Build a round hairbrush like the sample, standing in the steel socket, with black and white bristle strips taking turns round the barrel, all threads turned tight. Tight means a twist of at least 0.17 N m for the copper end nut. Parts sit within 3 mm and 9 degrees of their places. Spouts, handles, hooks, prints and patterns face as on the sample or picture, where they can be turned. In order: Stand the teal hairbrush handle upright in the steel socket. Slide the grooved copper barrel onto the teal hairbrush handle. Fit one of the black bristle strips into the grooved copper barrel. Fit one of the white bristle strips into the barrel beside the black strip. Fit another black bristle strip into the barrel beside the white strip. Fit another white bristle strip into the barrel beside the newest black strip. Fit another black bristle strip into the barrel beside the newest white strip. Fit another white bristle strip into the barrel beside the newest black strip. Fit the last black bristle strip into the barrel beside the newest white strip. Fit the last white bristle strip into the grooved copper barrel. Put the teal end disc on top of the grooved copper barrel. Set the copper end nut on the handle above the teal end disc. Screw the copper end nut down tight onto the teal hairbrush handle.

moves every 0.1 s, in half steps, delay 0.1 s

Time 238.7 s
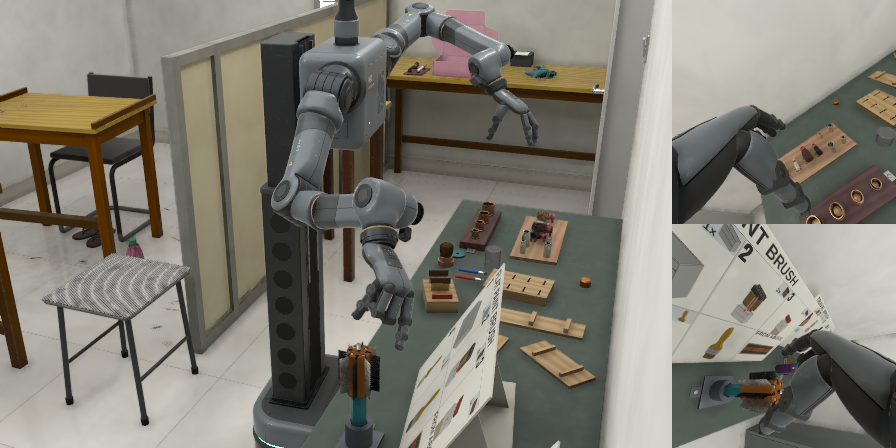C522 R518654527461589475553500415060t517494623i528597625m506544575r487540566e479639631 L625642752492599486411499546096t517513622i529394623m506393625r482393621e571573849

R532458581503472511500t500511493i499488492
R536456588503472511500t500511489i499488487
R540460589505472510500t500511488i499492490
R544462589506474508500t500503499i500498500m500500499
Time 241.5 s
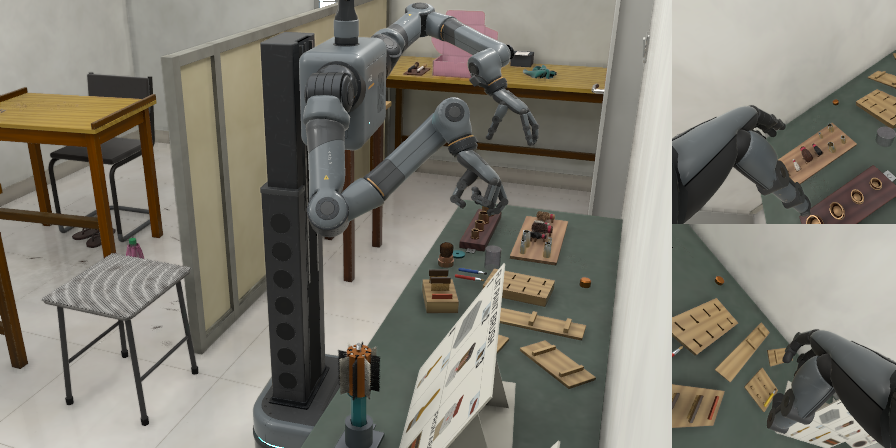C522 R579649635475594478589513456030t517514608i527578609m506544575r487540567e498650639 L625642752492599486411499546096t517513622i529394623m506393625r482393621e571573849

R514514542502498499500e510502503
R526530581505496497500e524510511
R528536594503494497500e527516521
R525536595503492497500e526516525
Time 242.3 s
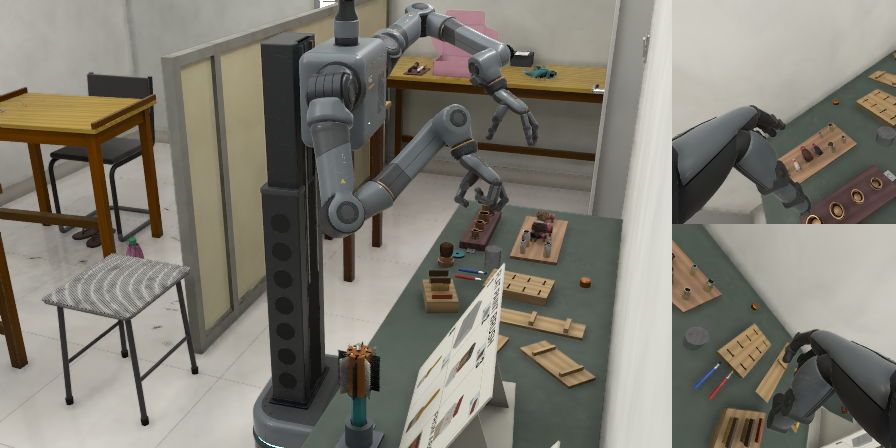C522 R588662668481596480593511464030t517514608i527578609m506544575r487540567e506655647 L625642752492599486411499546096t517513622i529394623m506393625r482393621e571573849

R507542594508486494500
R504542595511486493500
R501544594513484491500
R496546589513484491500
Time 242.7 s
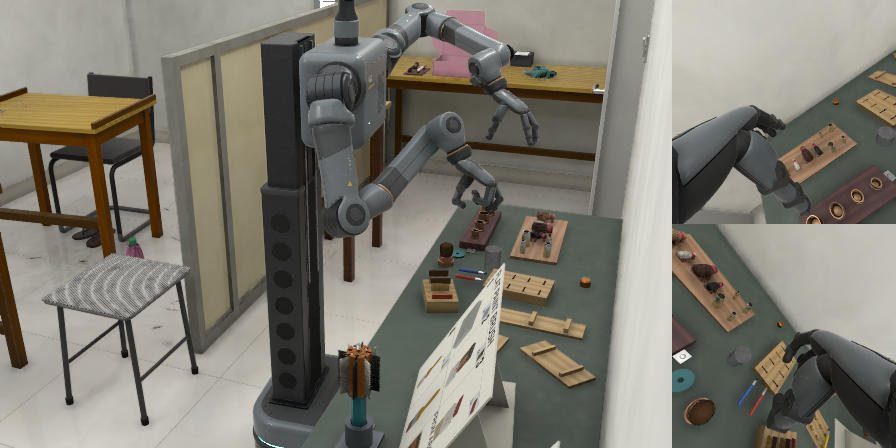C522 R590671689488598485596508475030t517514608i527578609m506544575r487540567e506659653 L625642752492599486411499546096t517513622i529394623m506393625r482393621e571574849

R493544579514484490500
R490542566514484488500
R491548551514486490500
R491554535511490493500e469496491
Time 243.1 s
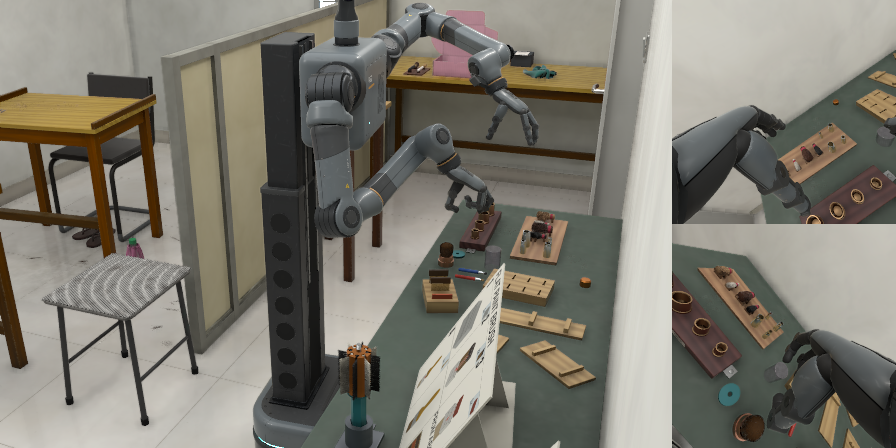C522 R588681706497600493599502487030t517514608i527578609m506544575r487540567e500660656 L625642752492599486411499546096t517513622i529394623m506393625r482393621e571574849

R495566517507494496500e474494488
R498574506e477496493
R500560500
R501536498
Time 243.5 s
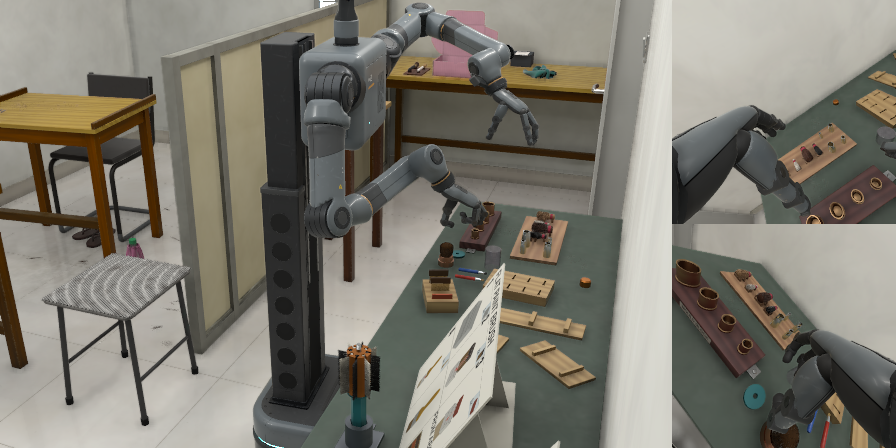C522 R588696710499600497600500491030t517514608i527578609m506544575r487540567e496659654 L625642752492599486411499546096t517513622i529394623m506393625r482393621e571573849

R501516498
R500504500
hold
hold
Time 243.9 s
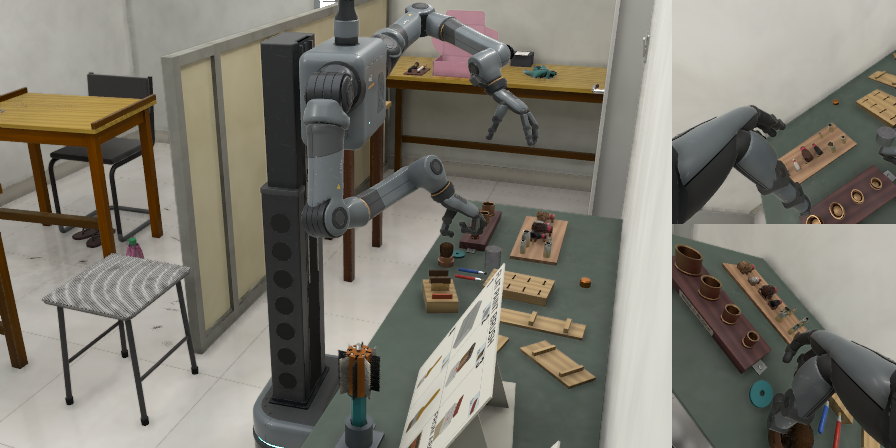C522 R588699710499600498600500491030t517514608i527578609m506544575r487540567e496659654 L625642752492599486411499546096t517513622i529394623m506393625r482393621e571573849

hold
R496508499
R492520500
R488536498
R487546500
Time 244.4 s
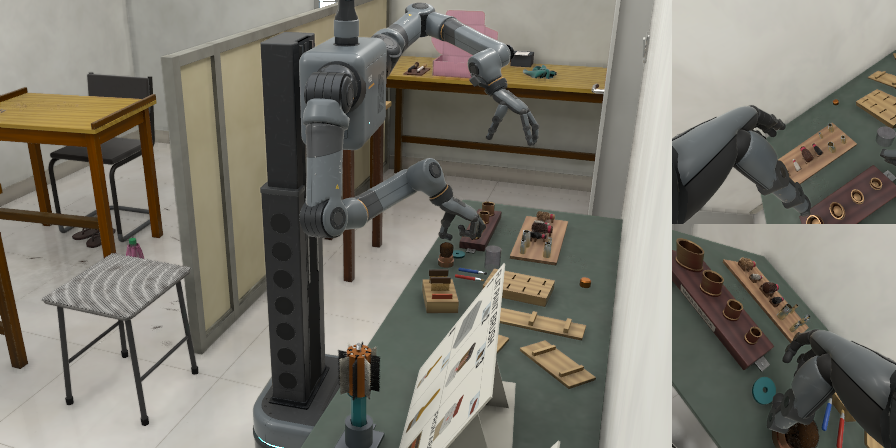C522 R586703710499600498600500491030t517514608i527578609m506544575r487540567e494659654 L625642752492599486411499546096t517513622i529394623m506393625r482393621e571573849

R492546500
R498540501
R500530500
R500518500e503500497
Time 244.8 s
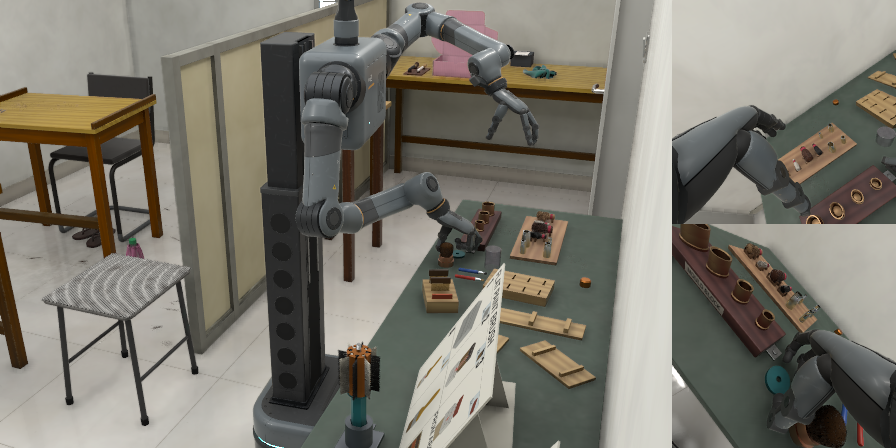C522 R585712710499600497600500491030t517514608i527578609m506544575r487540567e492659655 L625642752492599486411499546096t517513622i529394623m506393625r482393621e571573849

R500508500
hold
hold
Rt500505499i500495500
hold
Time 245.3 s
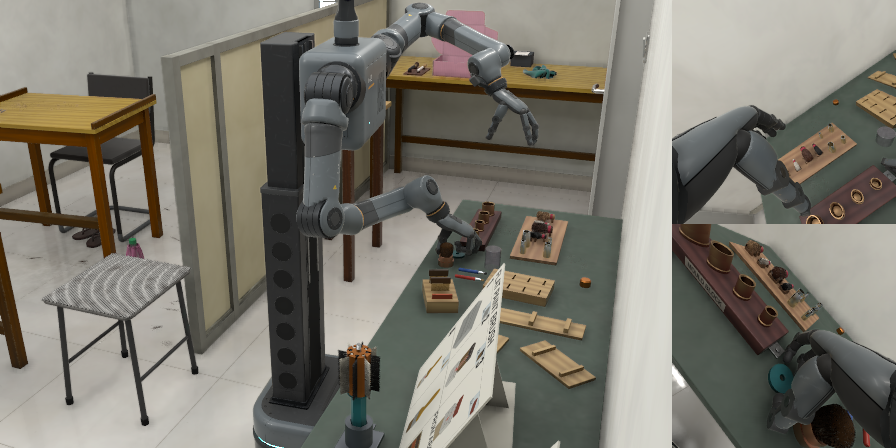C522 R585713710500600498600500491030t517514608i527578609m506544575r487540567e493659655 L625642752492599486411499546096t517513622i529394623m506393625r482393621e571574849

Ri500495500
Rt500504500i500495500
Ri500495500
Rt500503500i500495500
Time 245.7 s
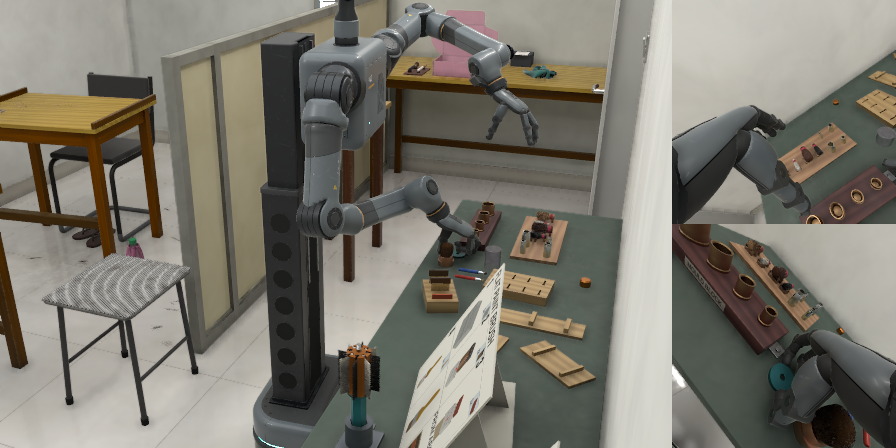C522 R585713710500600498600500491021t517520608i526571609m506544575r487540567e493659655 L625642752492599486411499546096t517513622i529394623m506393625r482393621e571574849

Rt500499500i500499500
Rt501502499i500498498m500500497r500500497
hold
Rt501504499i500496499m500500497r500500497
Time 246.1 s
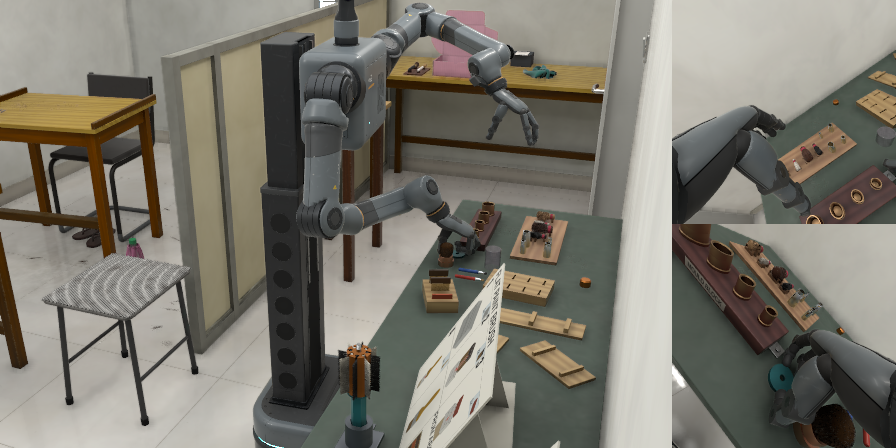C522 R585713710499600498600500491020t517520607i526570608m506544573r487540565e493659655 L625642752492599486411499546096t517513622i529394623m506393625r482393621e571574849

Rm500500497r500500497
Rt500503500m500500497r500500497
Rm500500497r500500497
R500498500m500500497r500500497
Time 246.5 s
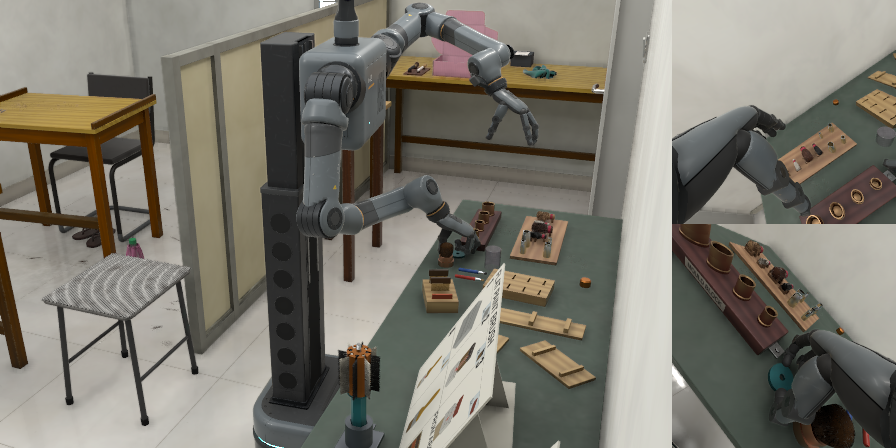C522 R585713710500600498600500491020t517521608i526570609m506544569r487540561e493659655 L625642752492599486411499546096t517513622i529394623m506393625r482393621e571574849

R500492500
R500484500m500500497r500501498
R500472500t501504499i500495499
R498454499
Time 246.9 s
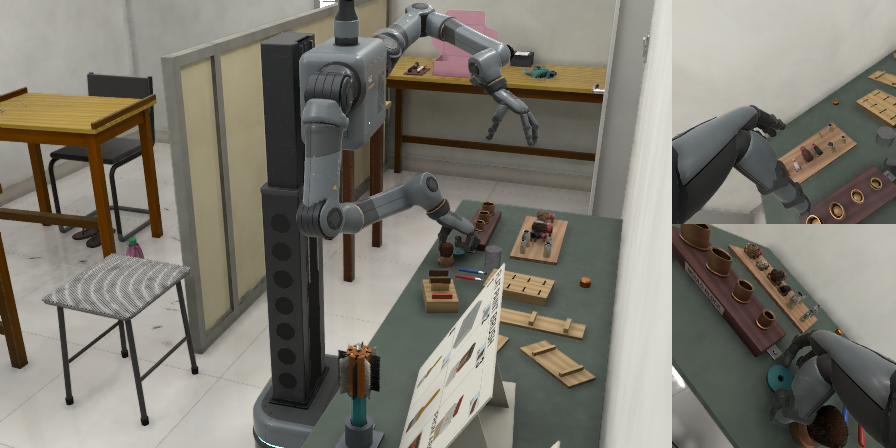C522 R585709710499600498600500491019t517521608i526569609m506544566r487541558e493659654 L625642752492599486411499546096t517513622i529394623m506393625r482393621e571574849

R500434500
R500424500
R500420500e516498496
R500434500e516500496
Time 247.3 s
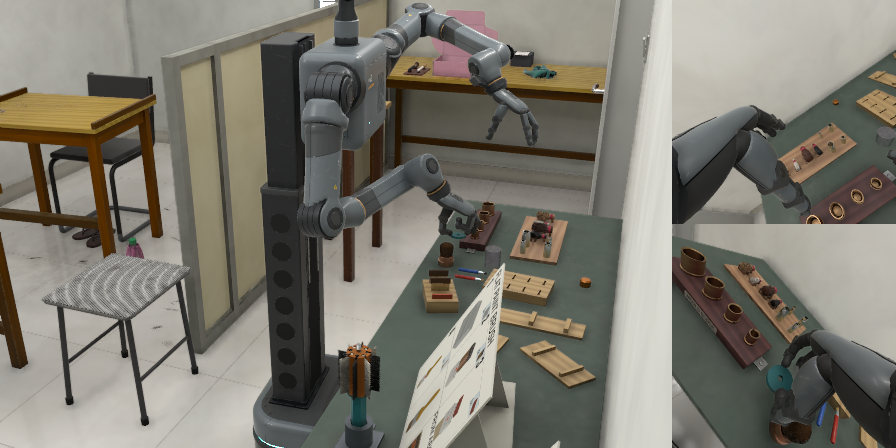C522 R585696710500600498600500491019t517521608i526569609m506544565r487541558e493659654 L625642752492599486411499546096t517513622i529394623m506393625r482393621e571574849

R500456500e513502500
R500476500
R500490500
hold
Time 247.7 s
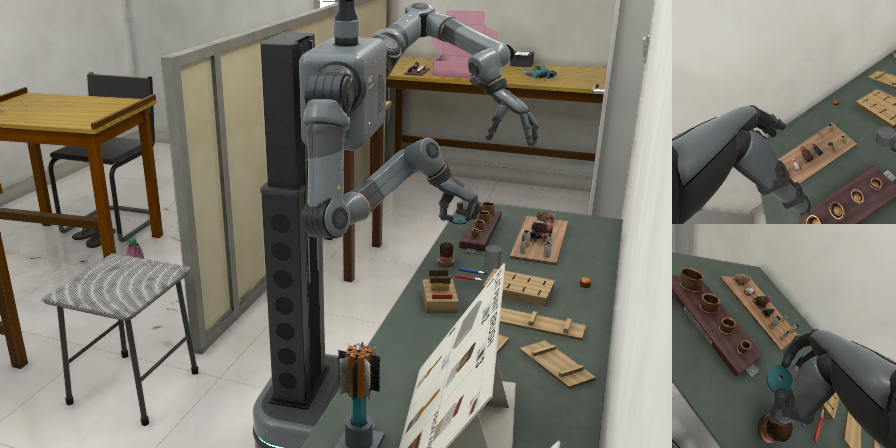C522 R585687710500600498600500491019t517521608i526569609m506544565r487541558e496659654 L625642752492599486411499546096t517513622i529394623m506393625r482393621e571574849

R500500500
hold
R500498494500502500500
R501496482500506500500
R502490459499514502500
R502484432499524502500
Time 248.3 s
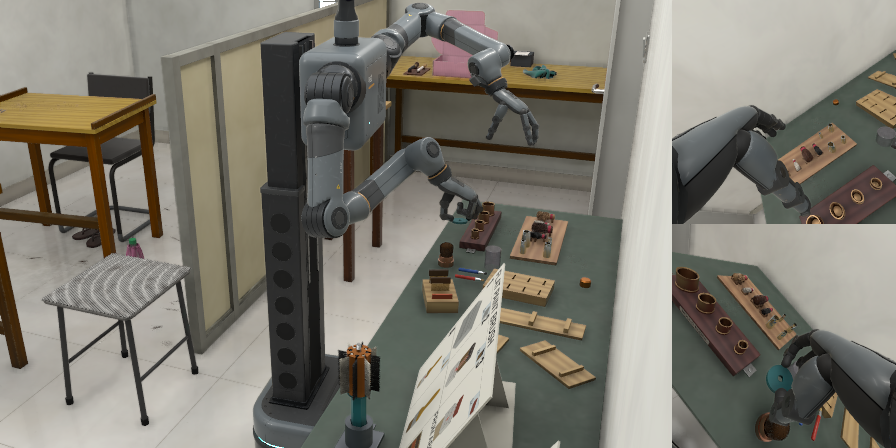C522 R585687708499600498599500489019t517521608i526569609m506544565r487541558e495659654 L625642752492599486411499546096t517513622i529394623m506393625r482393621e571574849

R501480413499532504500
R498478403499536504500
R495476400498536501500e477488485
R489476398498538501500e478488483
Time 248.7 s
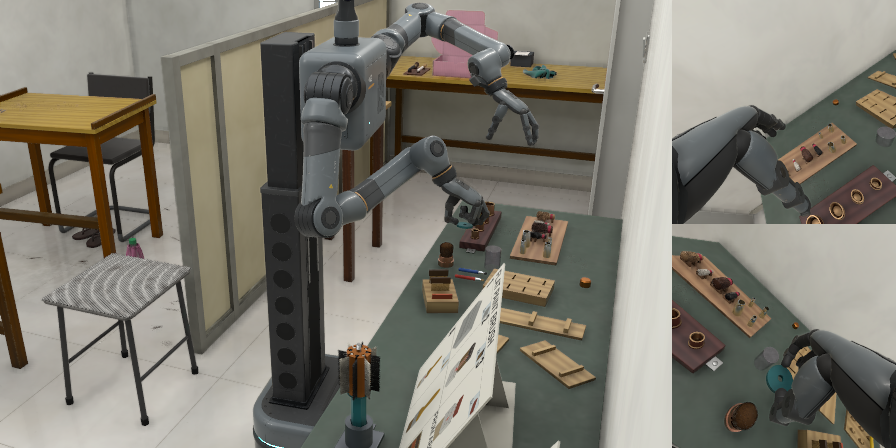C522 R585682688496600498593503464019t517521608i526569609m506544565r487541558e489657651 L625642752492599486411499546096t517513622i529394623m506393625r482393621e571573849

R485476399498538501500
R482478401496536501500
R480478402496536501500
R477478403496538501500
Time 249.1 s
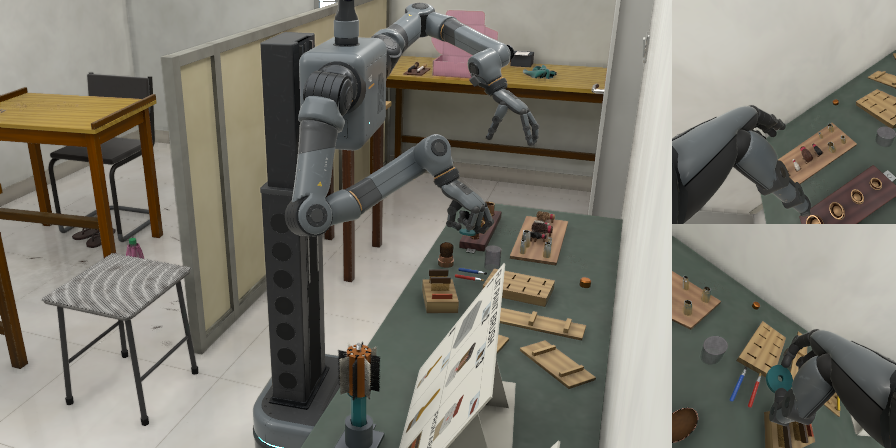C522 R582677668495600498581502442019t517521608i526569609m506544565r487541558e485655649 L625642752492599486411499546096t517513622i529394623m506393625r482393621e571574849

R473478402496538499500e477490493
R470478401497536497500
R467476402495536496500
R466476404494538498500
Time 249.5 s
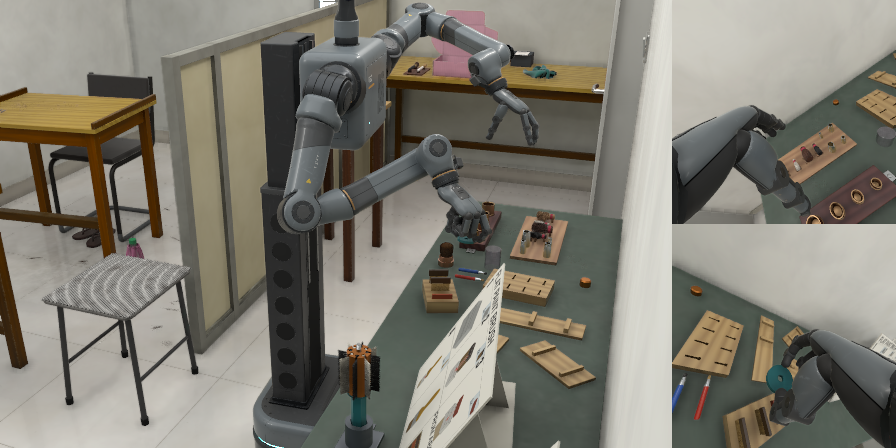C522 R576672643496600497559500419019t517521608i526569609m506544565r487541558e478653648 L625642752492599486411499546096t517513622i529394623m506393625r482393621e571574849

R464478405494538498500
R462478405495536496500e487494496
R462476405495536494500e489492495
R460476404495536496500e495496496
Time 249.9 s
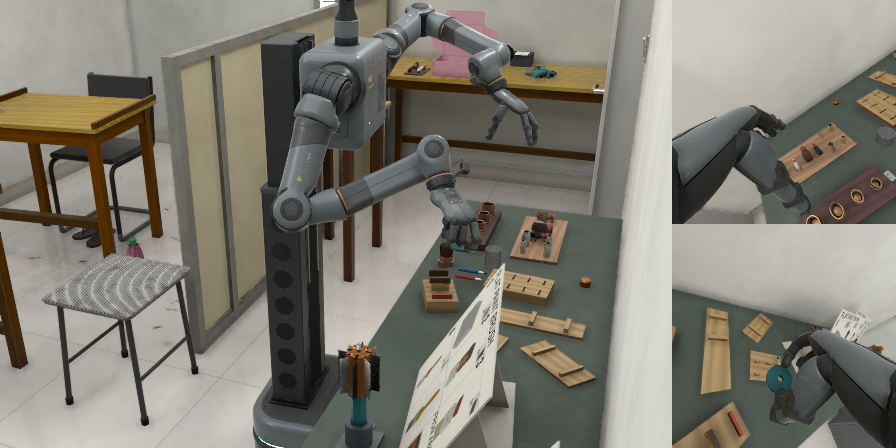C522 R567666622498600495534496406019t517521608i526569609m506544565r487541558e476652648 L625642752492599486411499546096t517513622i529394623m506393625r482393621e571574849

R458476406495536496500e501496496
R460474406495538494500e504498493
R460474406495536494500e509498490
R458476406495536494500e512496487
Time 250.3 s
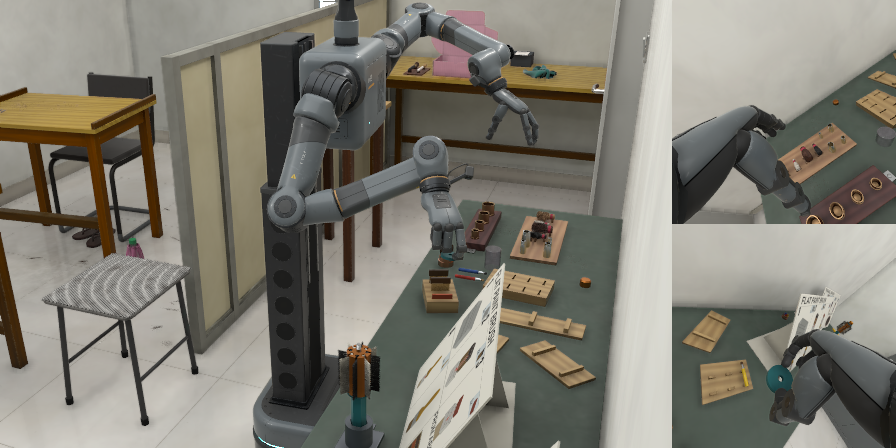C522 R559661604500600493510493401019t517521608i526569609m506544565r487541558e476652648 L625642752492599486411499546096t517513622i529394623m506393625r482393621e571573849

R457476407495536494500e513494483
R455474407495536494500e519492479
R455474407495536494500e522490477
R457474407496538493500e523488473
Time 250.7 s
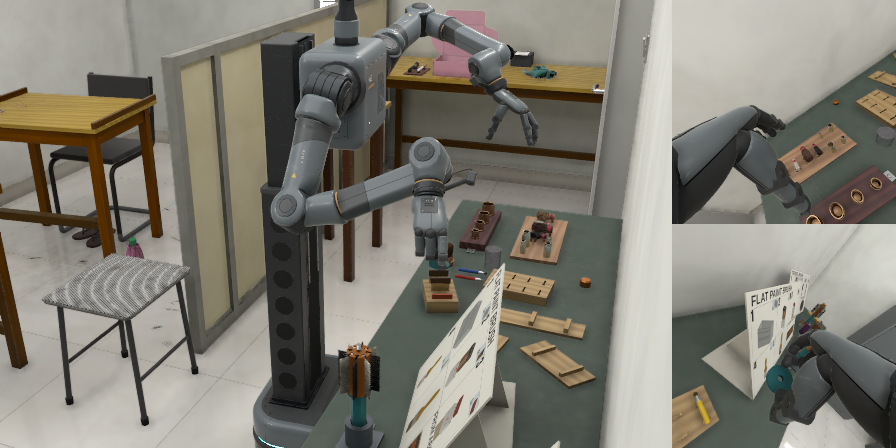C522 R550656583502600491482491402019t517521608i526569609m506544565r487541558e479651644 L625642752492599486411499546096t517513622i529394623m506393625r482393621e571574849

R456476409498536493500
R454478411497536495500
R454478411497536495500
R453480413497536495500e526474464
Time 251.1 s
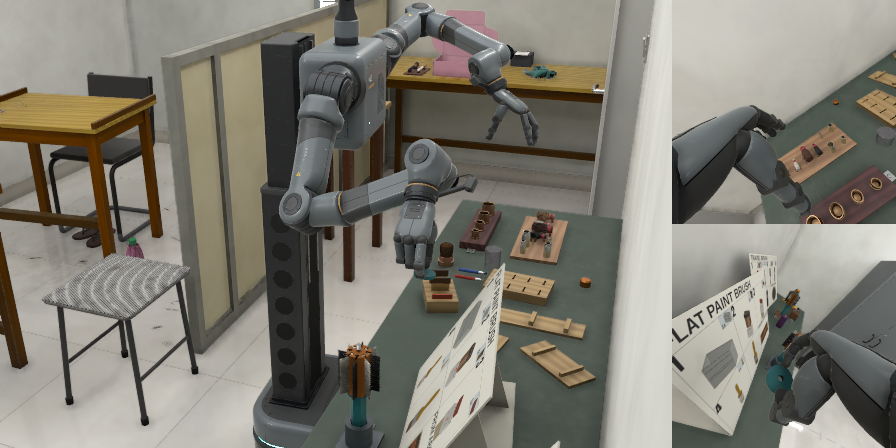C522 R538650560504599488452492413019t517521608i526569609m506544565r487541558e486646636 L625642752492599486411499546096t517513622i529394623m506393625r482393621e571574849

R453482415500536494500e524468461
R452486418500536494500e526466462
R449490422501538496500
R448492424501536496500
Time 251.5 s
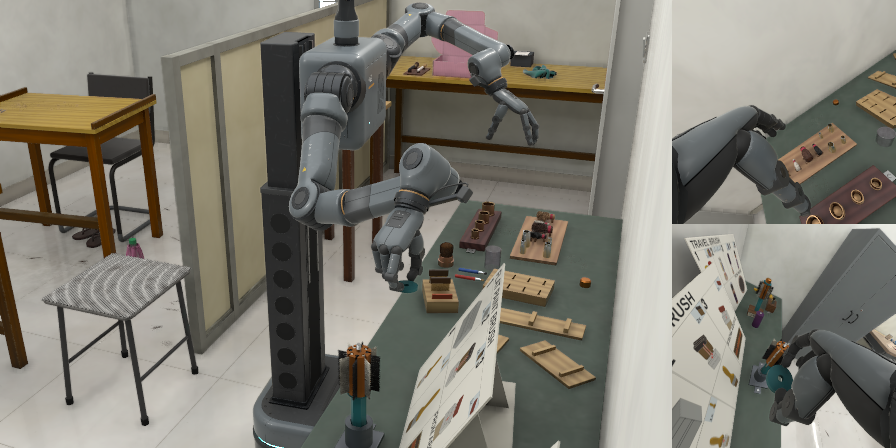C522 R528647541505599488429495430019t517521608i526569609m506544565r487541558e493639627 L625642752492599486411499546096t517513622i529394623m506393625r482393621e571573849

R445496427502536494500
R443502433504536495500
R445512441503534497500
R451524449502530499500
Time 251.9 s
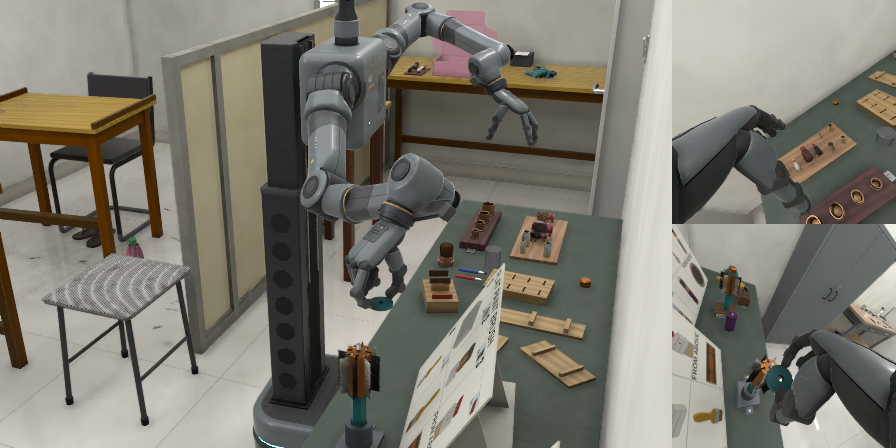C522 R517646528506599490414500449019t517521608i526569609m506544565r487541558e498631621 L625642752492599486411499546096t517513622i529394623m506393625r482393621e571573849

R464532466502520499500
R484532485
R499524498
R502510501498500501500
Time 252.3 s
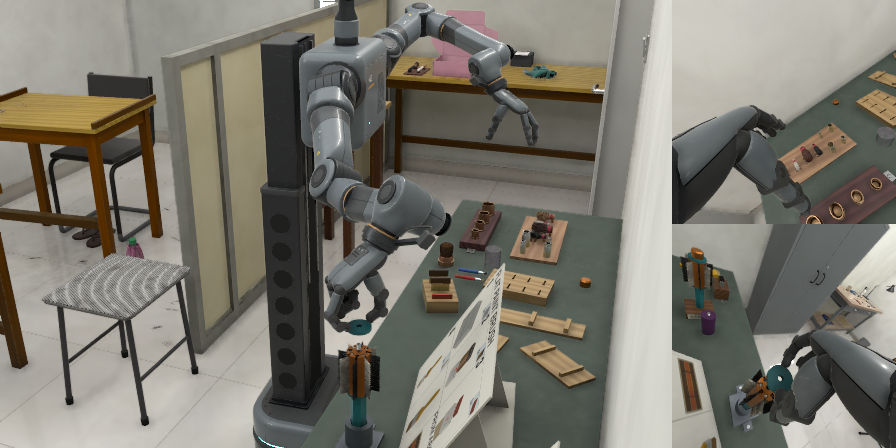C522 R509653520506599491407503463019t517521608i526569609m506544565r487541558e502626618 L625642752492599486411499546096t517513622i529394623m506393625r482393621e571574849

R500502500
hold
hold
hold
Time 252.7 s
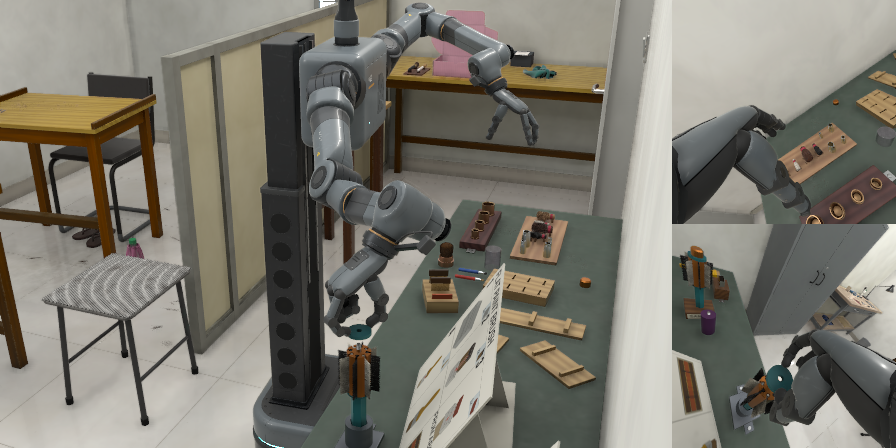C522 R509654520506599490407502463019t517521608i526569609m506544565r487541558e502626618 L625642752492599486411499546096t517513622i529394623m506393625r482393621e571574849

R499508502
R499518502
R498522501
R498520499
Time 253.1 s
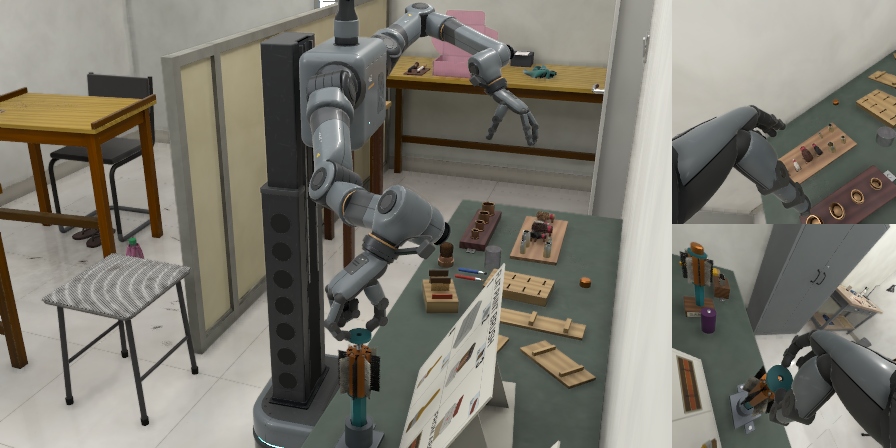C522 R509657520506599490407502463019t517521608i526569609m506544565r487541558e501627619 L625642752492599486411499546096t517513622i529394623m506393625r482393621e571574849

R498516499
R500512500
hold
hold
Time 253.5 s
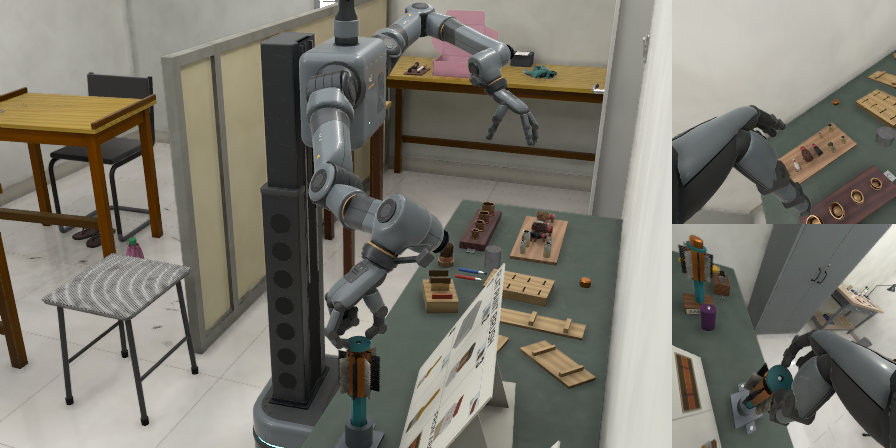C522 R508660520506599490407502463019t517521608i526569609m506544565r487541558e501628619 L625642752492599486411499546096t517513622i529394623m506393625r482393621e571574849

hold
R500504500
R500510500
R499512502
R499510502
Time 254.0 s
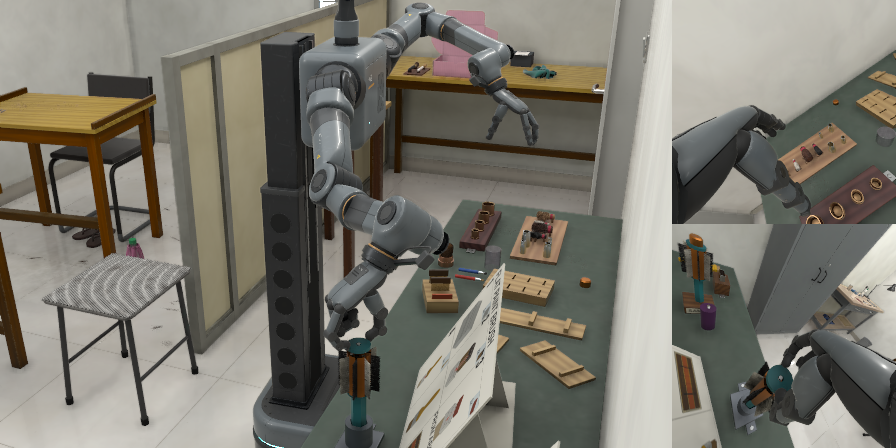C522 R508661520506599490407502463019t517521608i526569609m506544565r487541558e502628620 L625642752492599486411499546096t517513622i529394623m506393625r482393621e571574849

R500506500
hold
hold
Rt500503499i500497499r500501500
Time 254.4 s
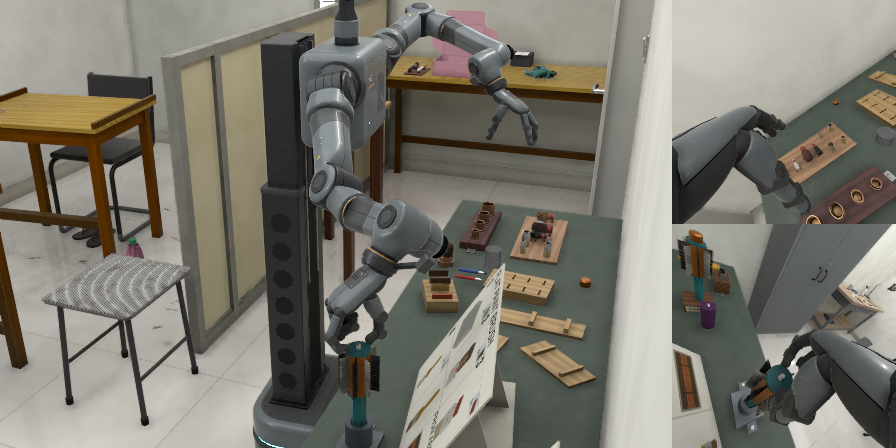C522 R508662520506599490407502463019t517521608i526569609m506544565r487542558e502629620 L625642752492599486411499546096t517513622i529394623m506393625r482393621e571574849

Rt500501500i500499500r500501500
Rt500499500i500501500r500499500
Rt500498500i500502500r500499500
Rt500497500i500503500
Rt500494500i501507500m500500504r500500503
Ri500507500m500500506r500499506
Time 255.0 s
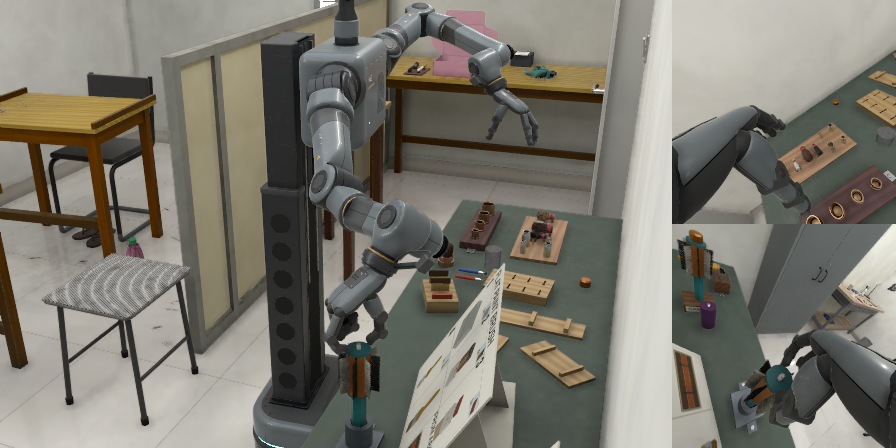C522 R508662520506599490407502463024t517518608i526573610m506544566r487541559e502629620 L625642752492599486411499546096t517513622i529394623m506393625r482393621e571574849

Rm500500506
Rm500500505r500500505
Rm500500504r500500503
hold
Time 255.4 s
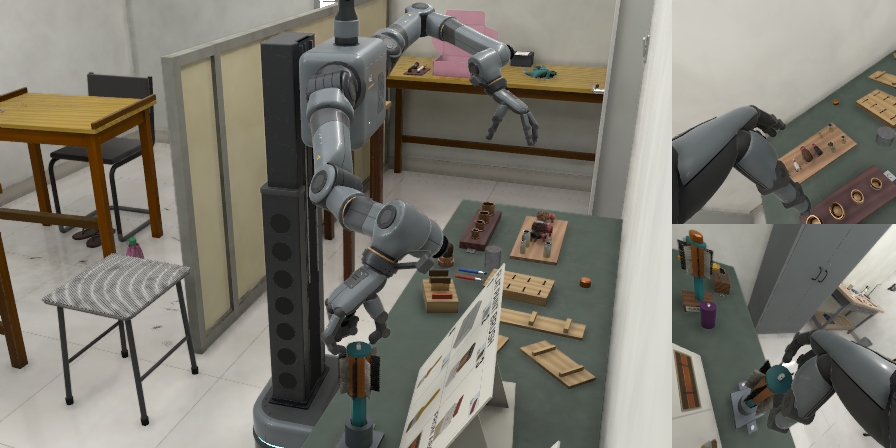C522 R508662520506599490407502463030t517515608i527578610m506544573r487540565e502629620 L625642752492599486411499546096t517513622i529394623m506393625r482393621e571574849

Rr500500501
R500498500
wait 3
R500488500
R500474500
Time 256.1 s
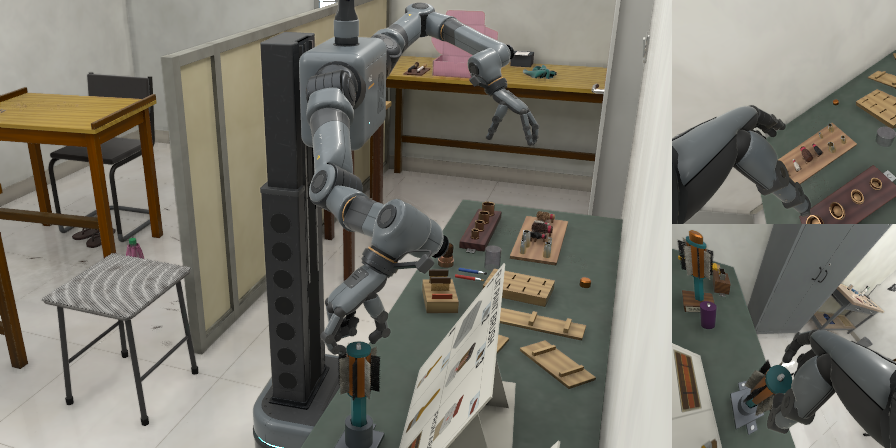C522 R508662520506599490407502463030t517515608i527578610m506544574r487540566e502629620 L625642752492599486411499546096t517513622i529394623m506393625r482393621e571574849

R500454500e492486491
R498442501e491480489
R498448501
R500466500
